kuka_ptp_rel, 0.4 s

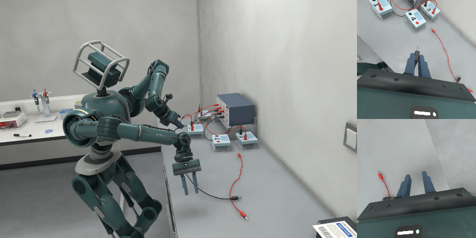R joints 109 27 -125 83 76 -77 -53, 597 -261 94, 34 -46 -82, -91 -39 -15, 30. L joints 133 -8 -117 86 110 -103 -39, 435 30 249, 30 63 -72, 91 -42 1, 11. Torso joints 369. Base. Camera 974 -1175 765, -39 86 -34, 92 39 -6

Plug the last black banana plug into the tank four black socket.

R: PTP_REL {A1 -0.08, A2 0.08, A3 -0.01, A4 -0.09, A5 -0.01, A6 0.12, A7 -0.12}
L: PTP_REL {A1 -0.10, A2 -0.22, A3 -0.03, A4 -0.31, A5 0.00, A6 -0.07, A7 -0.11}
L: GRIP(0.0)
SET_base({forward -21.9, left 33.0, turn_left 11.58})
